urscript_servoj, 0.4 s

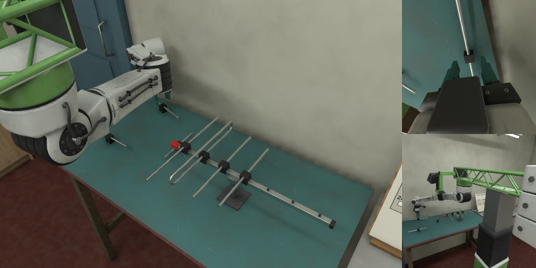R joints -7 77 -99 55 85 -76 -13, 916 321 864, -1 0 -100, 97 -23 0, 50. Torso joints 457. Base. Camera 124 -540 1656, 58 49 -65, 60 -80 -5
servoj([-0.1247, 1.3519, -1.7201, 0.9561, 1.4780, -1.3289, -0.2323])
rq_move(119)
set_torso([0.457])
set_base([0.000, 0.000, 0.0000])

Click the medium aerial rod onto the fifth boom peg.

servoj([-0.1244, 1.3421, -1.7243, 0.9566, 1.4657, -1.3152, -0.2305])
set_base([0.000, 0.000, 0.0001])
